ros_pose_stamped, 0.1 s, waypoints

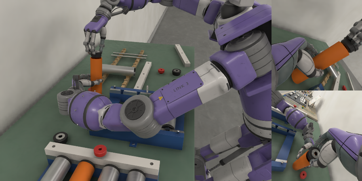R 580 -52 1012, 2 18 -98, 31 93 18, 40, tips 15 19 124, 24 73 125, 7 75 125, -10 42 56. L 586 -25 894, -51 -85 -15, -86 50 8, 42, tips 15 -18 124, 21 -75 125, 4 -75 125, -13 -75 121. Base. Camera 243 773 1345, 18 -84 -51, -98 -21 1
right_pose: {position: {x: 0.5800, y: -0.0516, z: 1.0123}, orientation: {x: -0.158, y: -0.983, z: -0.093, w: 0.003}}
right_gripper: {position: 0.0400}
right_thumb: {thumb_x: 0.0154, thumb_y: 0.0191, thumb_z: 0.1243}
right_index: {index_x: 0.0241, index_y: 0.0734, index_z: 0.1254}
right_middle: {middle_x: 0.0066, middle_y: 0.0747, middle_z: 0.1250}
right_ring: {ring_x: -0.0100, ring_y: 0.0423, ring_z: 0.0562}
left_pose: {position: {x: 0.5858, y: -0.0254, z: 0.8938}, orientation: {x: 0.402, y: -0.643, z: 0.298, w: 0.579}}
left_gripper: {position: 0.0417}
left_thumb: {thumb_x: 0.0148, thumb_y: -0.0181, thumb_z: 0.1244}
left_index: {index_x: 0.0214, index_y: -0.0745, index_z: 0.1254}
left_middle: {middle_x: 0.0037, middle_y: -0.0750, middle_z: 0.1252}
left_ring: {ring_x: -0.0127, ring_y: -0.0751, ring_z: 0.1213}
base: {forward: 0.0000, left: 0.0000, turn_left: 0.000}

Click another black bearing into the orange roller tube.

right_pose: {position: {x: 0.5800, y: -0.0501, z: 1.0050}, orientation: {x: -0.158, y: -0.983, z: -0.094, w: 0.003}}
right_gripper: {position: 0.0252}
right_thumb: {thumb_x: 0.0165, thumb_y: 0.0393, thumb_z: 0.1202}
right_index: {index_x: 0.0228, index_y: 0.0632, index_z: 0.1234}
right_middle: {middle_x: 0.0063, middle_y: 0.0644, middle_z: 0.1225}
right_ring: {ring_x: -0.0099, ring_y: 0.0419, ring_z: 0.0570}
left_pose: {position: {x: 0.5855, y: -0.0253, z: 0.8943}, orientation: {x: 0.402, y: -0.643, z: 0.298, w: 0.579}}
left_gripper: {position: 0.0271}
left_thumb: {thumb_x: 0.0163, thumb_y: -0.0419, thumb_z: 0.1184}
left_index: {index_x: 0.0208, index_y: -0.0612, index_z: 0.1222}
left_middle: {middle_x: 0.0039, middle_y: -0.0676, middle_z: 0.1232}
left_ring: {ring_x: -0.0124, ring_y: -0.0719, ring_z: 0.1214}
base: {forward: 0.0002, left: -0.0004, turn_left: 0.000}
